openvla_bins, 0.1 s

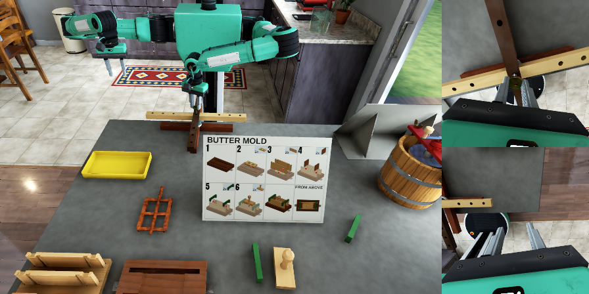R -450 -324 1127, -2 76 65, -99 8 -12, 46. L -119 -193 1212, -3 75 66, -90 -31 31, 25. Base. Camera 787, 2 -76 -65

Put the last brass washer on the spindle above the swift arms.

128 128 128 128 128 128 106 129 129 128 128 128 128 1 128 128 128
